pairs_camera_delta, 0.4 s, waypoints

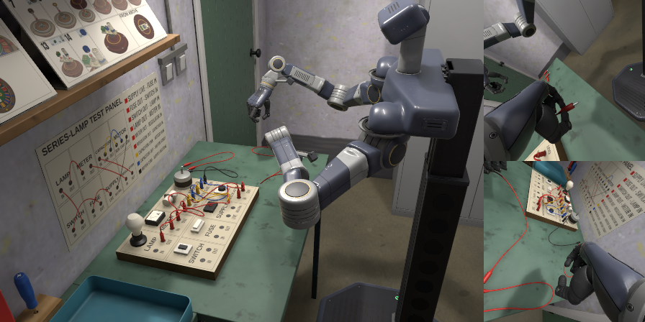R 76 -162 1713, 5 87 50, -75 37 -55, 10, tips 18 29 107, 18 65 108, 6 44 75, -10 40 67, -22 39 60. L 167 64 1415, -5 84 54, -49 45 -74, 0, tips 18 -36 105, 19 -56 107, 7 -45 62, -10 -43 56, -22 -42 51. Base. Camera 874, -5 -87 -50

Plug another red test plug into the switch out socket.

R: position x=+0 y=+0 z=+0 rotation rx=+0.1 ry=+0.0 rz=+0.0 grip=+1 thumb thumb_x=+0 thumb_y=+0 thumb_z=+0 index index_x=+0 index_y=+0 index_z=+0 middle middle_x=+0 middle_y=+0 middle_z=+0 ring ring_x=+0 ring_y=+0 ring_z=+0 little little_x=+0 little_y=+0 little_z=+0 | L: position x=-33 y=+46 z=-135 rotation rx=+4.7 ry=-2.8 rz=+7.4 thumb thumb_x=+2 thumb_y=-13 thumb_z=-6 index index_x=+3 index_y=+13 index_z=-8 middle middle_x=+0 middle_y=+0 middle_z=+0 ring ring_x=+0 ring_y=+0 ring_z=+0 little little_x=+1 little_y=+1 little_z=+1 | base forward=+0 left=+0 turn_left=+0.0
